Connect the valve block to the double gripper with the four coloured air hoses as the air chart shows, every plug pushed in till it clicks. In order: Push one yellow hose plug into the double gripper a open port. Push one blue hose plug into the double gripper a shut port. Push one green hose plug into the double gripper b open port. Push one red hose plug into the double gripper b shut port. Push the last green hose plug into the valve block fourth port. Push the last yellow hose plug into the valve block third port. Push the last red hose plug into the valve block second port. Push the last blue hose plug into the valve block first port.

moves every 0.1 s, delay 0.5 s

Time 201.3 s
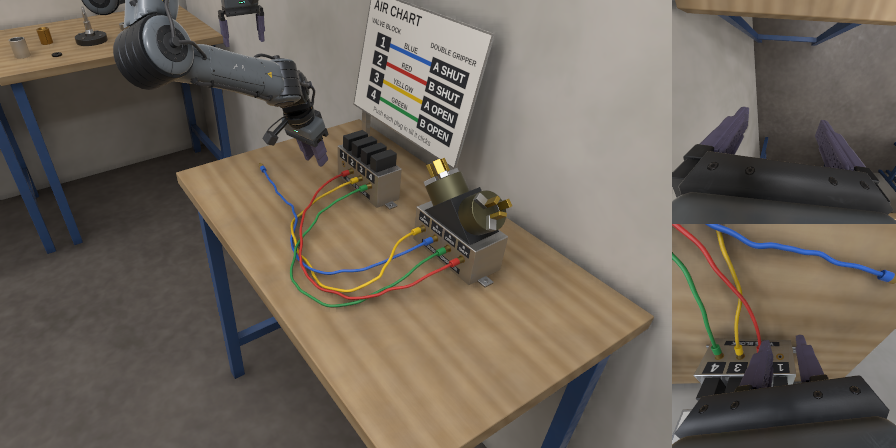C537 R487664532522594526423500564036e430571454 L433627634500600500409500459094e345588620

R479501512500482501500
R480502511500482500500
R479503511500482500500
R480504511500482500500
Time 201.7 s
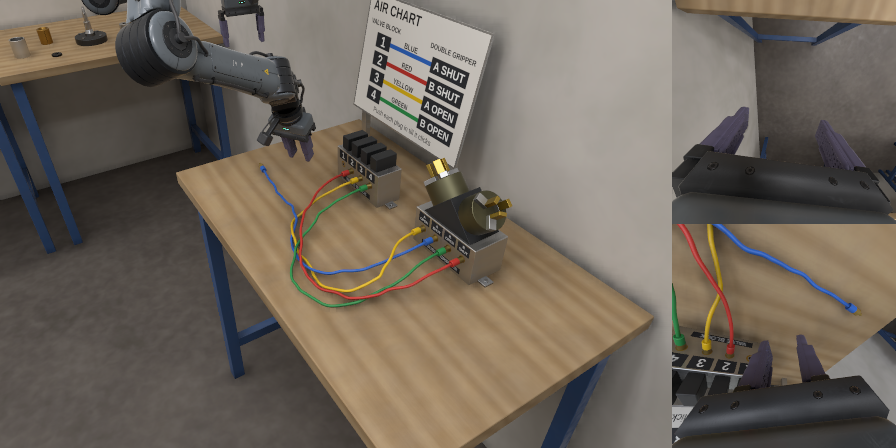C537 R478664536514594531408500540036e432569452 L433627634500600500409500459094e345588620

R481506511500483500500
R480507512500483500500
R481509512500482501500
R483510510500482501500
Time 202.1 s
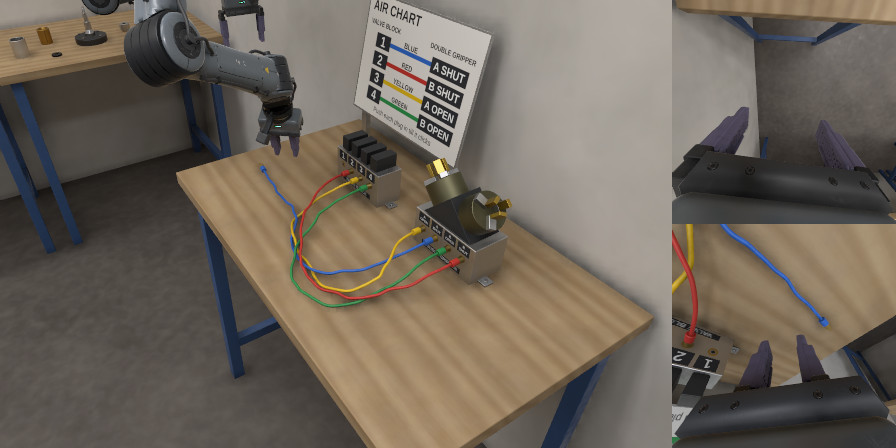C537 R468664542504594534401500513036e435569453 L433627634500600500409500459094e345588620

R486510508500485500500
R488510507500487500500
R492507506500491500500
R496504503500495500500
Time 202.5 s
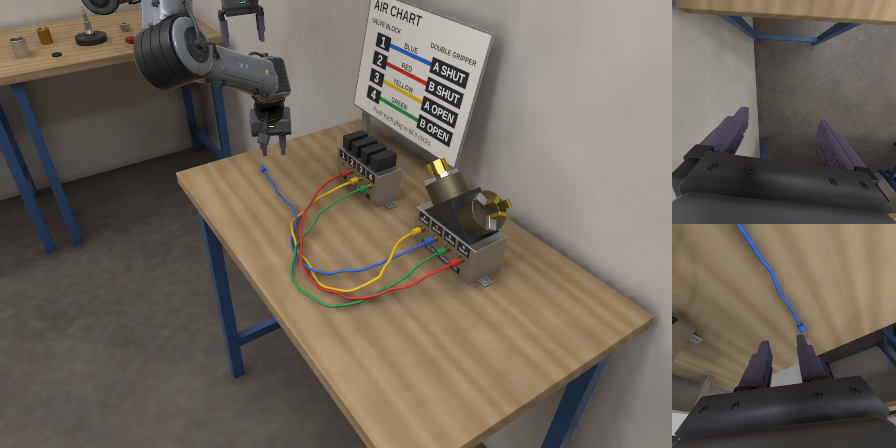C537 R459667547495594534401500486036e437572456 L433627634500600500409500459094e345588620

hold
R499501500500499500500
hold
hold
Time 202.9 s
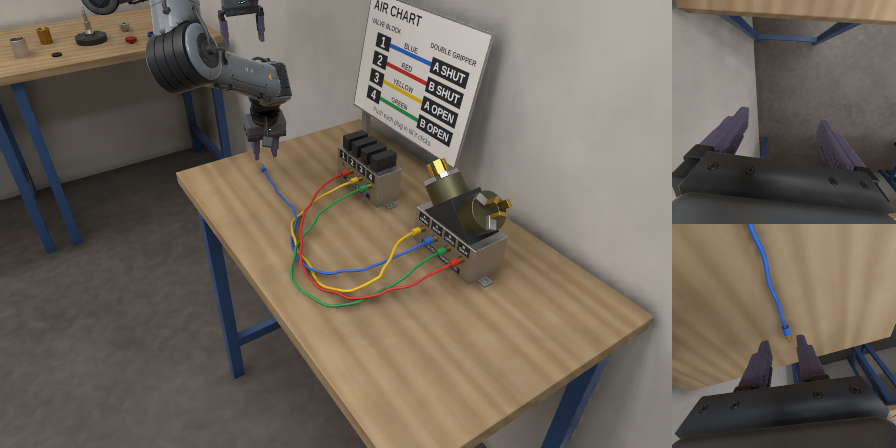C537 R453672550487594532407500464036e439575461 L433627635500600500409500459094e345588620

hold
hold
hold
R500503501
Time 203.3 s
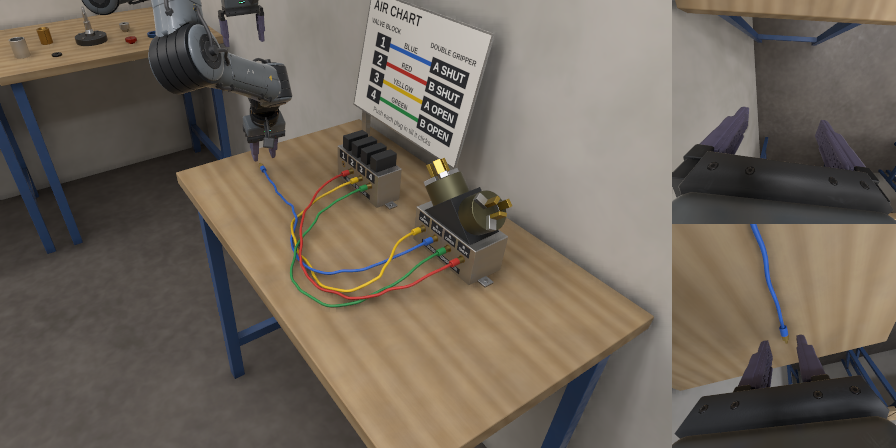C537 R453672551486594531408500461036e440576462 L433627635500600500409500459094e345588620

R499507503
R498513505
R497519507
R497521508
R497520507
R498515505
R499509503
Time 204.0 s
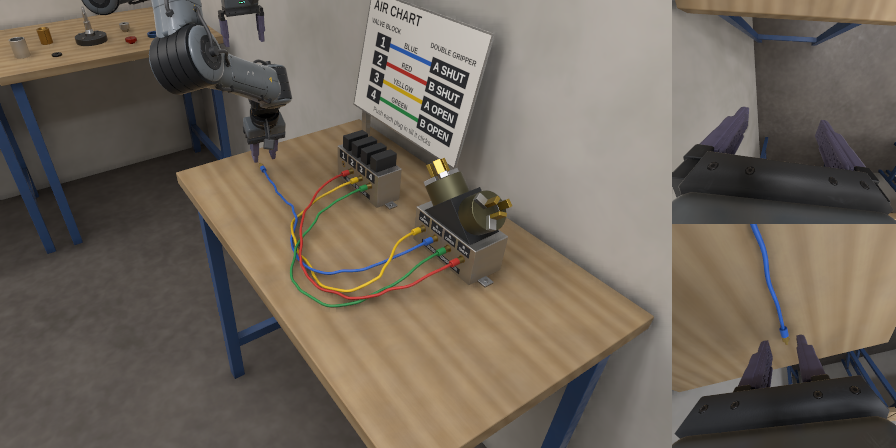C537 R452674551487594531408500461036e440577463 L433627634500600500409500459094e345588620

R500504501
hold
hold
R499500500500500500464
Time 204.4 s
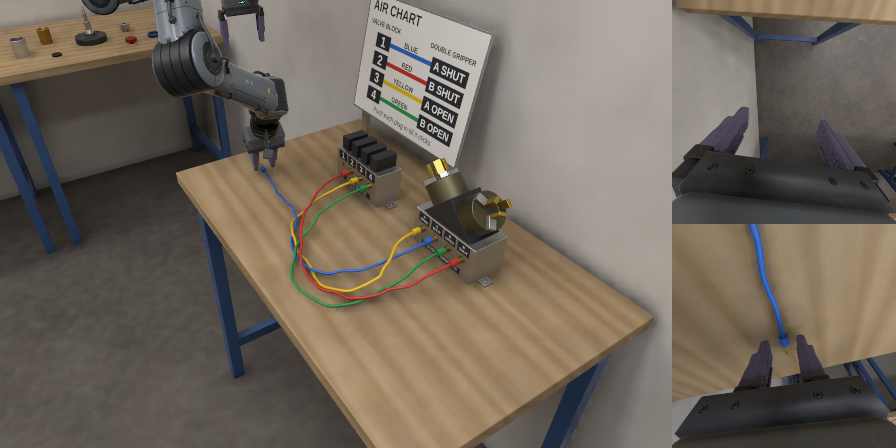C537 R451683554486594531408500461036e439581468 L433627635500600500409500459094e345588620

hold
hold
hold
hold
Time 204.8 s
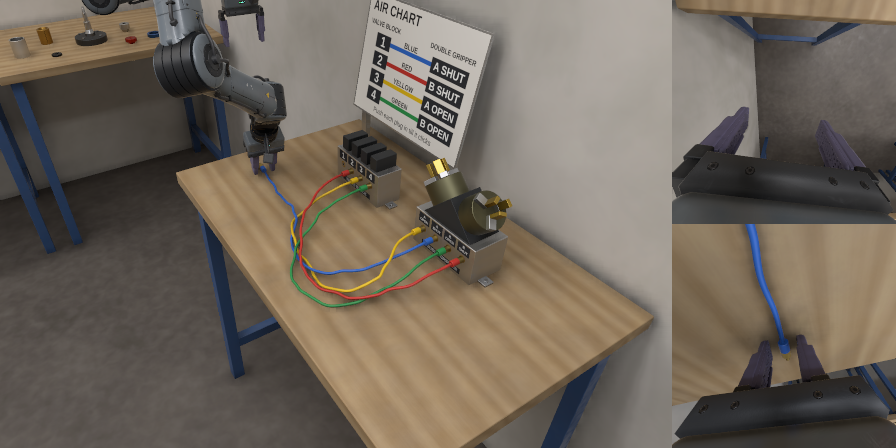C537 R451685555487594531408500461036e438582470 L433627635500600500409500459094e345588620

hold
hold
hold
hold
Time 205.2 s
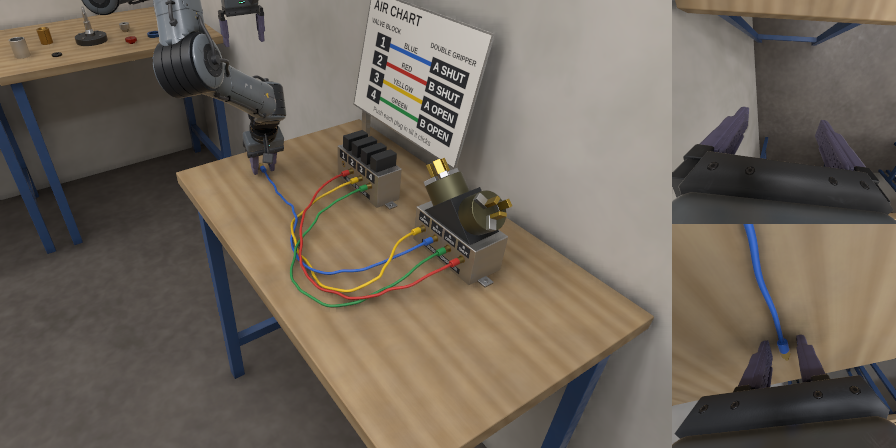C537 R451685555487594531408500461035e438582470 L433627635500600500409500459094e345588620

hold
R501495500
R502489499
R504481498500504500500
R506475498500509500500
R508476497500513500500
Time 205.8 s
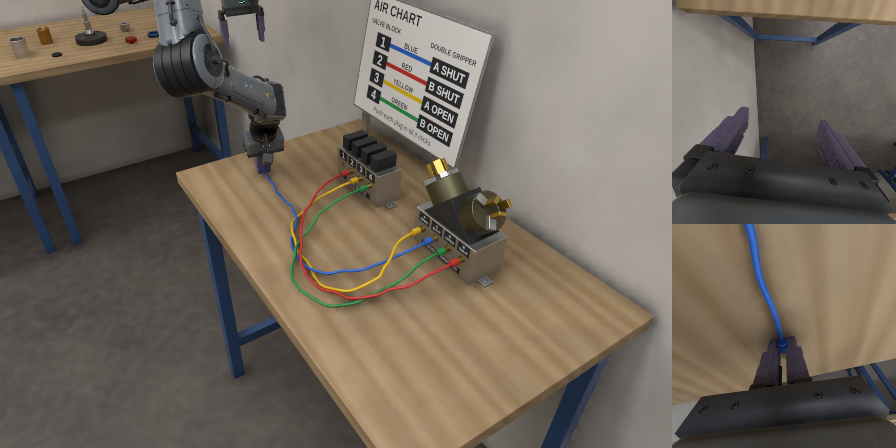C537 R451685555487594531408500461013e438582470 L433627634500600500409500459094e345588620

R510480496500516500500
R512483495500518500500
R514485494500518500500
R516487493500518500500
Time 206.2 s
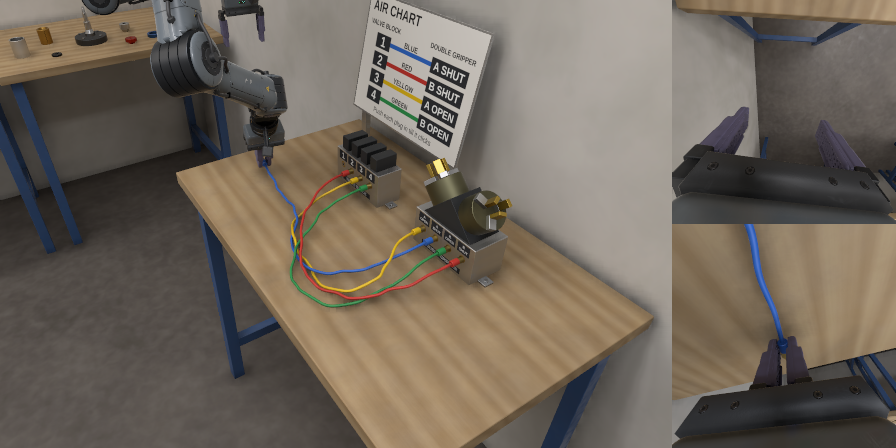C537 R452679555488594532406500465013e438580467 L433627635500600500409500459094e345588620

R518490492500518500500
R519493491500518500500
R520496490500518500500
R520498490500518500500
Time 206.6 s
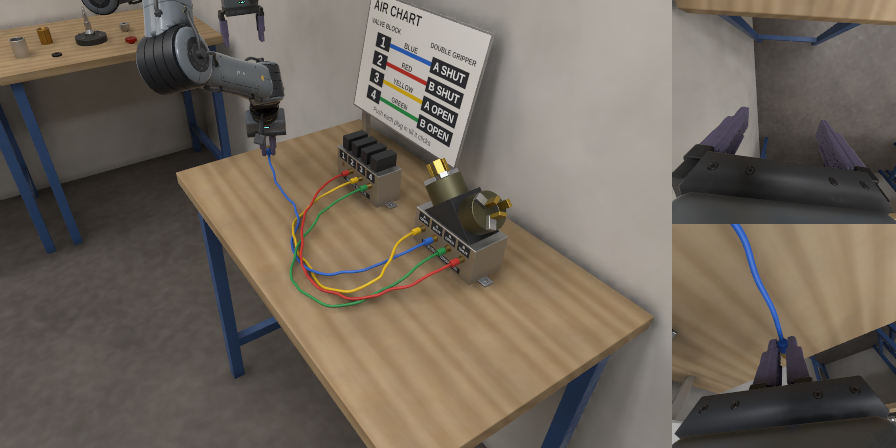C537 R457670553496594534401500489013e435577461 L433627635500600500409500459094e345588620

R520500490500518500500
R521501490500518500500
R521502490500518499500
R520503490499517499500
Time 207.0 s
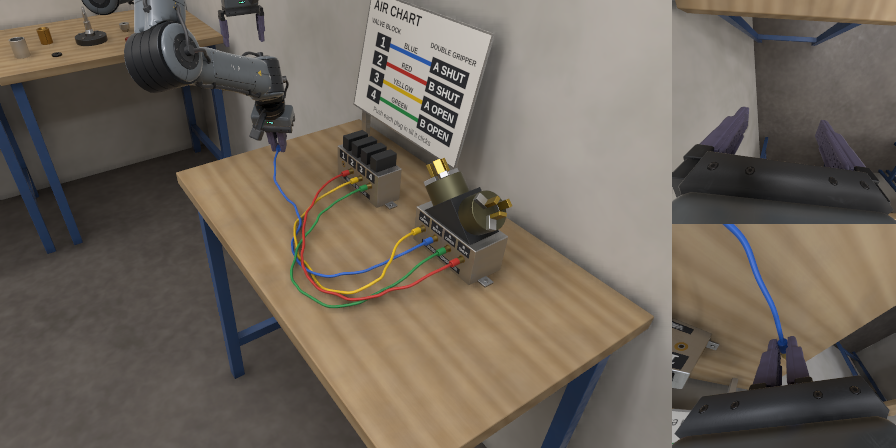C537 R465666549505594534402500517013e432574458 L433627635500600500409500459094e345588620

R519504489499518500500
R520505489500518500500
R519506489500518500500
R518508489500518500500
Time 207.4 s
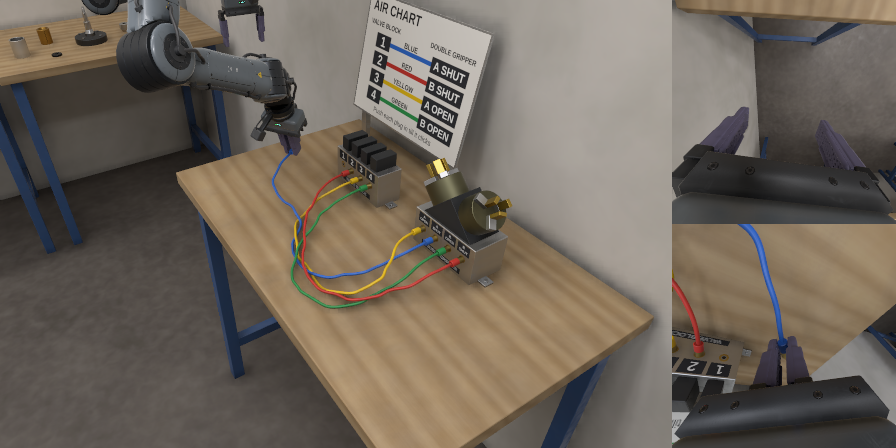C537 R474666545515594531410499544013e429574457 L433627635500600500409500459094e345588620

R517510490500517500500
R519513491500514499500
R521513493500511499500
R518508497499506500500
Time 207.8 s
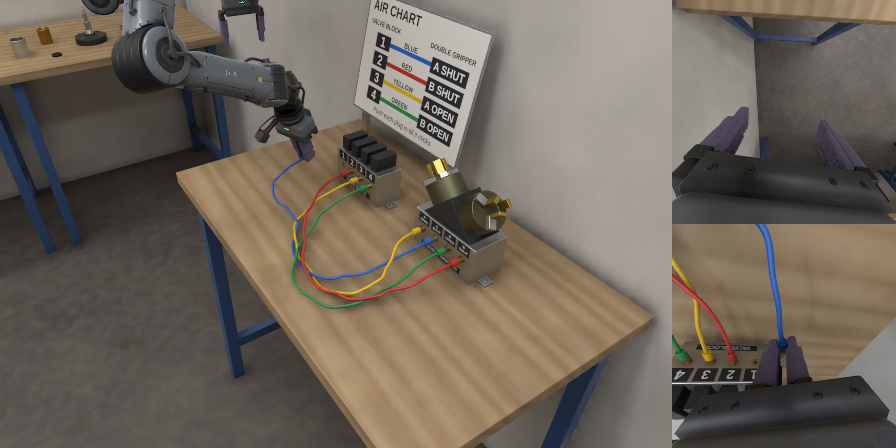C537 R483668540523594526426500567013e426576459 L433627635500600500409500459094e345588620

R512503501
R506501502500500500500
hold
R500500500
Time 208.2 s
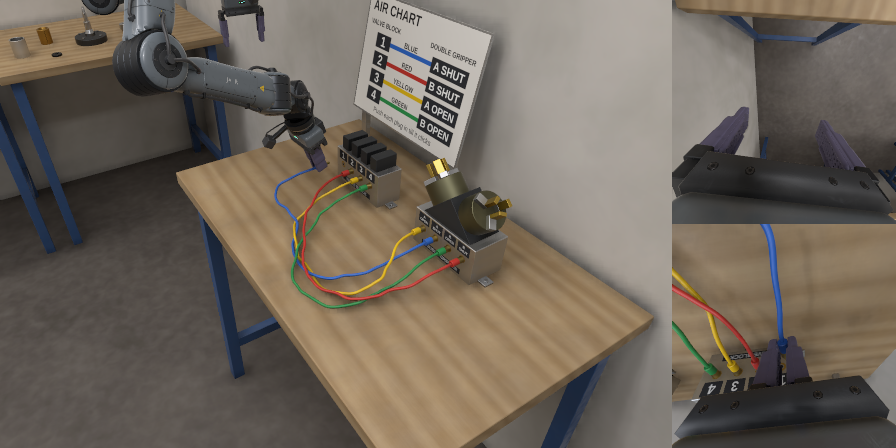C537 R491673536528594520444500583013e424579464 L433627635500600500409500459094e345588620

hold
hold
hold
hold
